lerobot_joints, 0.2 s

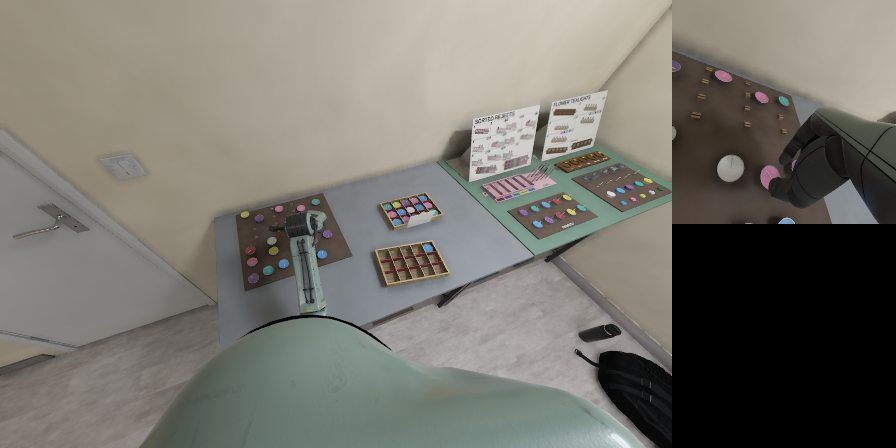R joints 8 11 112 -14 -88 20, 614 -113 909, 1 -1 -100, 85 -53 1, 11, tips 20 35 149, 20 78 150, 8 52 90, -13 48 79. Torso joints 661. Base. Head -20 52. Camera 101 -26 1635, 58 -21 -79, -34 -94 0
{"j1.pos": 8.5, "j2.pos": 10.9, "j3.pos": 112.0, "j4.pos": -14.4, "j5.pos": -87.7, "j6.pos": 19.8, "grip.pos": 10, "thumb_x.pos": 19.6, "thumb_y.pos": 34.6, "thumb_z.pos": 149.1, "index_x.pos": 20.4, "index_y.pos": 77.9, "index_z.pos": 150.2, "middle_x.pos": 8.1, "middle_y.pos": 52.2, "middle_z.pos": 89.7, "ring_x.pos": -13.3, "ring_y.pos": 48.4, "ring_z.pos": 79.5, "t1.pos": 661.5, "forward.pos": 0.0, "left.pos": 0.0, "turn_left.pos": 0.0, "pan.pos": -20.0, "tilt.pos": 51.9}

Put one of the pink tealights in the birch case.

{"j1.pos": 8.7, "j2.pos": 9.9, "j3.pos": 110.8, "j4.pos": -14.0, "j5.pos": -84.8, "j6.pos": 19.8, "grip.pos": 10, "thumb_x.pos": 19.1, "thumb_y.pos": 35.2, "thumb_z.pos": 149.2, "index_x.pos": 20.2, "index_y.pos": 78.8, "index_z.pos": 150.3, "middle_x.pos": 8.1, "middle_y.pos": 51.9, "middle_z.pos": 89.4, "ring_x.pos": -13.3, "ring_y.pos": 48.4, "ring_z.pos": 79.6, "t1.pos": 661.5, "forward.pos": 0.0, "left.pos": 0.0, "turn_left.pos": 0.0, "pan.pos": -19.9, "tilt.pos": 52.0}
